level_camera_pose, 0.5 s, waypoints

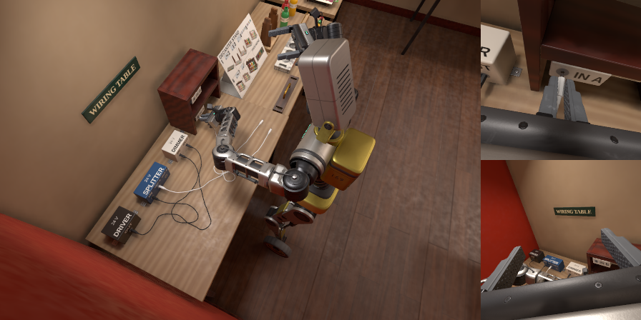R 133 641 803, -98 7 -21, -21 -2 98, 110. L -182 1125 845, -75 57 34, 42 0 91, 11. Base. Camera 1239, 1 88 47, 100 -1 0
R533660451402507479479498598110 L454781461425557534542500591011 B500500500

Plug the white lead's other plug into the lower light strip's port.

L449780463424554535542500591000
